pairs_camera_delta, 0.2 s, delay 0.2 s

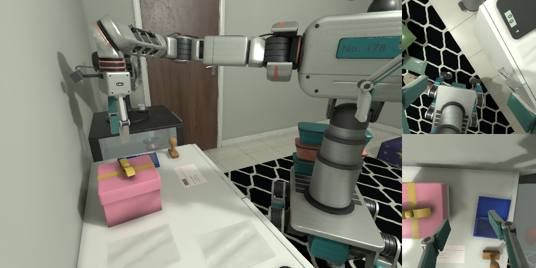R -244 -5 617, -4 93 36, -61 -31 73, 76. L 360 -15 343, 2 93 38, -93 -13 35, 144. Camera 386, -2 -93 -38

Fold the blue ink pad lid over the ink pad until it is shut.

R: position x=-29 y=+28 z=+83 rotation rx=-2.6 ry=+14.3 rz=+9.1 grip=+50 | L: position x=+0 y=+0 z=+0
